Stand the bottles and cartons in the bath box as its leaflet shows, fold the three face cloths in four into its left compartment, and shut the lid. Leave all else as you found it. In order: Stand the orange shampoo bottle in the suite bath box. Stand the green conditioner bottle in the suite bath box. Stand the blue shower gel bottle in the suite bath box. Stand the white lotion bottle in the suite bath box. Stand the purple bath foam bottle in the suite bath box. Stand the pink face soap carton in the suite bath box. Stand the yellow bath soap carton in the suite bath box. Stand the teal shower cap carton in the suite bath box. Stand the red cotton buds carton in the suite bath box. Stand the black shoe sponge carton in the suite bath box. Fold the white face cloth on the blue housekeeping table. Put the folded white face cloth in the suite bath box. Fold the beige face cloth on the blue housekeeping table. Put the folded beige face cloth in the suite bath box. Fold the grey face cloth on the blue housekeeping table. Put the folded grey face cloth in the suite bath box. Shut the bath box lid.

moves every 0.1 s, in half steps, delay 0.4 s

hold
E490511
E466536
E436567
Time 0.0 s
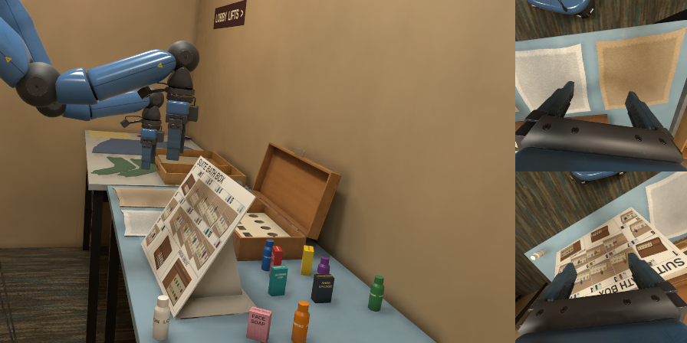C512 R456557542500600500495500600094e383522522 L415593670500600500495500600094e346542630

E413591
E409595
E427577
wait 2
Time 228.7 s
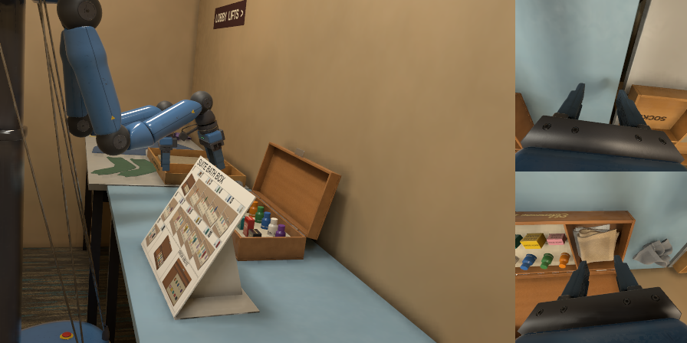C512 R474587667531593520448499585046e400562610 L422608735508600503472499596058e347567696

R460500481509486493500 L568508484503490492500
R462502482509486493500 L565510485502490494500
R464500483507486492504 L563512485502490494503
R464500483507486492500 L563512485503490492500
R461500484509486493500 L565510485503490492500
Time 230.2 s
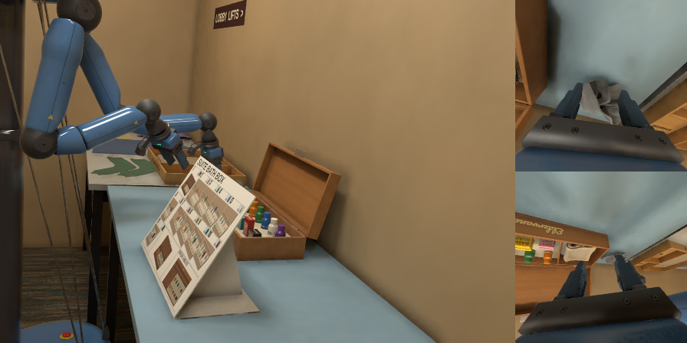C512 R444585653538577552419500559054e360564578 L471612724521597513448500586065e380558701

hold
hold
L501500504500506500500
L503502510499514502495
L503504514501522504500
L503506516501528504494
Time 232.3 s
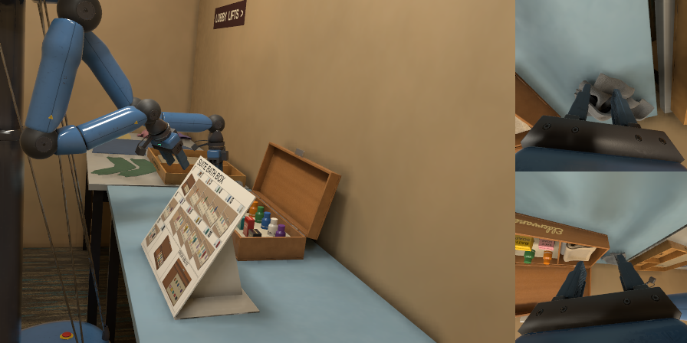C512 R444585653538577552419500559057e360564578 L473616738513599498526499597039e391550711

L501528504
L501524503
L500520500
L500516500
L500514500500500500497
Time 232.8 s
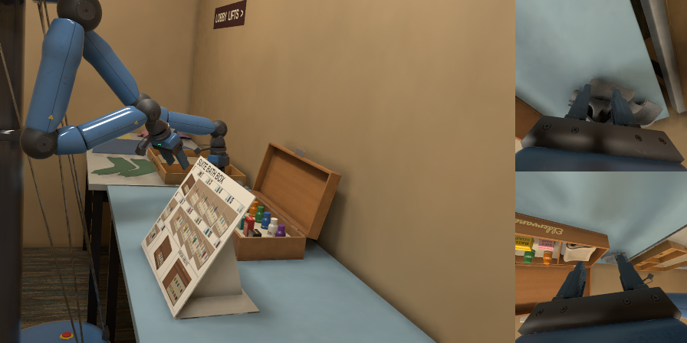C512 R444585653538577552419500559057e360564578 L473623741509599496540500592039e396546715

L500512500
L500508500
L498508499500500500496
hold
L496506499499500502503
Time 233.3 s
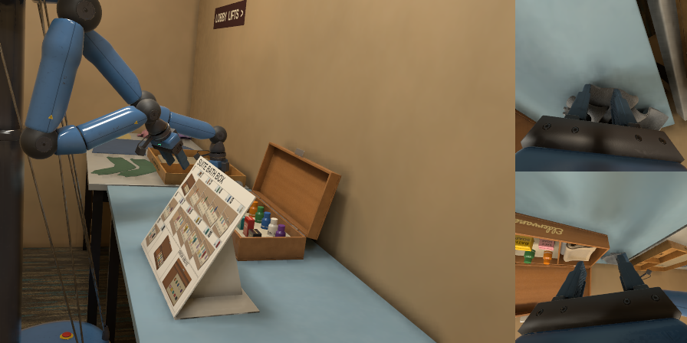C512 R444585653538577552419500559057e360564578 L473628742510599496540500592039e398543716

hold
hold
hold
hold
hold
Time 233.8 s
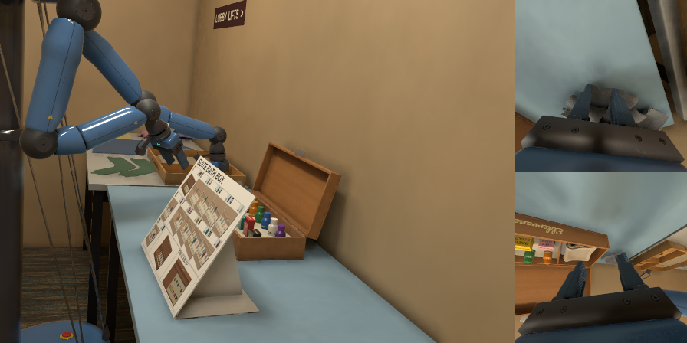C512 R444585653538577552419500559057e360564578 L474629742510599497540499592035e398543716

L498508499497500501494
hold
L496506499499500502494
hold
hold
hold
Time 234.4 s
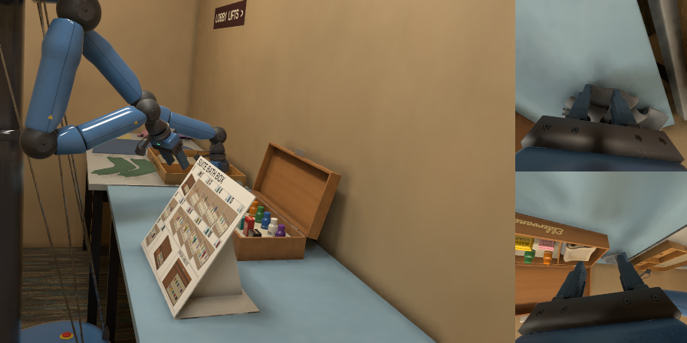C512 R444585653538577552419500559057e360564578 L474629742510599496540499592037e398543716

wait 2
L497508497497500501494
hold
L496506499499500502494
L496506499499500502497
hold
